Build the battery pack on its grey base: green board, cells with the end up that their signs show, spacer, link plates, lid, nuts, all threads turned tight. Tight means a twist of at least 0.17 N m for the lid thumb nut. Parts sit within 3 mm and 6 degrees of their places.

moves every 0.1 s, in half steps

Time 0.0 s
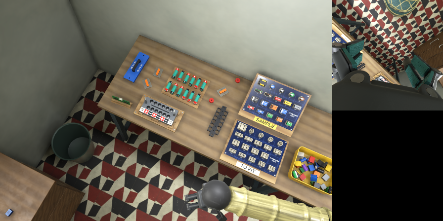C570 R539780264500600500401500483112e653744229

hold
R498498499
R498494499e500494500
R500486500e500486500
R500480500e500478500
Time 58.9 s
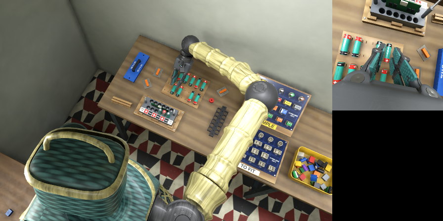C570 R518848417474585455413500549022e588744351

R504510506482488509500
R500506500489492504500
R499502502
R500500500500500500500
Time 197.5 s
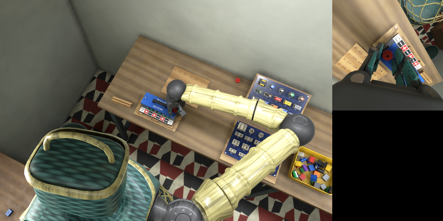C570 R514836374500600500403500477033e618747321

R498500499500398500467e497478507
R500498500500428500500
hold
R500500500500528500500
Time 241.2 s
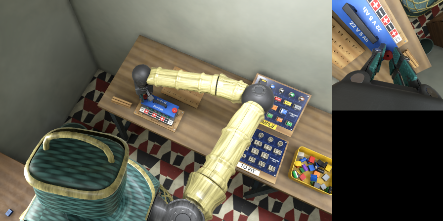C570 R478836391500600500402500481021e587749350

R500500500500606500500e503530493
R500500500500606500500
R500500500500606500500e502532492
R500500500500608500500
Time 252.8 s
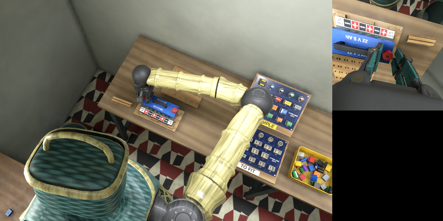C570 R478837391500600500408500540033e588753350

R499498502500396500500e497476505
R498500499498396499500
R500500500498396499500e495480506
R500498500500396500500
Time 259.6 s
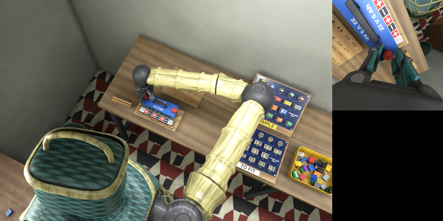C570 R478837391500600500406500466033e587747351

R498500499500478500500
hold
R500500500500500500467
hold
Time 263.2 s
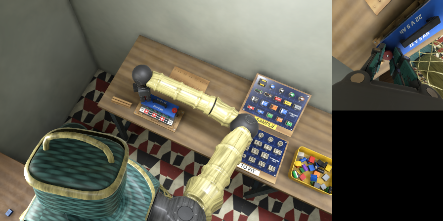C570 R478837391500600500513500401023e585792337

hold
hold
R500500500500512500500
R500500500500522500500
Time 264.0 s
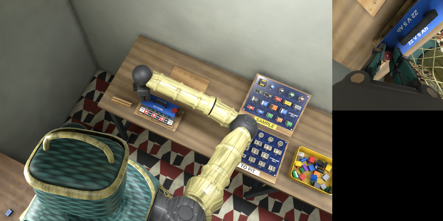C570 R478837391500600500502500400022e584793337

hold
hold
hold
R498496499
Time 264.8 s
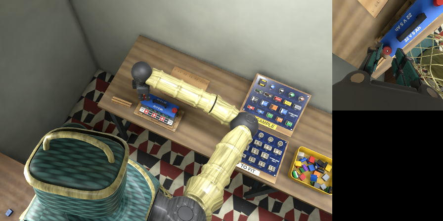C570 R477827391500600500502500400036e585789339

R488402479e510416536
R486404474e512402536
R488422474e510406531
R491448481e508424521
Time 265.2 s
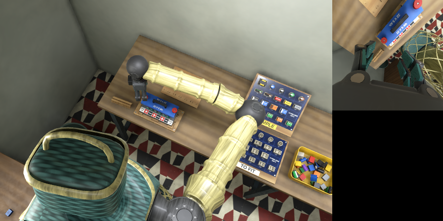C570 R475808386500600501502501400070e587770345

R495474491e506454511
Re500484504
R500500500
hold
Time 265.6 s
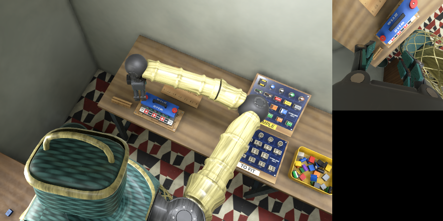C570 R474804385500600500502500400070e588765347

hold
hold
hold
hold
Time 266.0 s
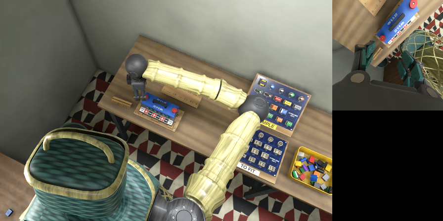C570 R474804385500600500502500400070e588765347

hold
hold
hold
hold
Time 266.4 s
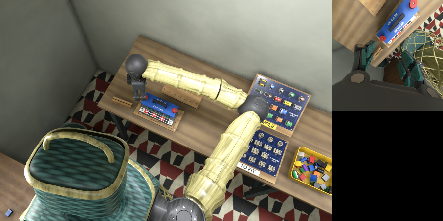C570 R474804385500600500502500400070e588765347

done
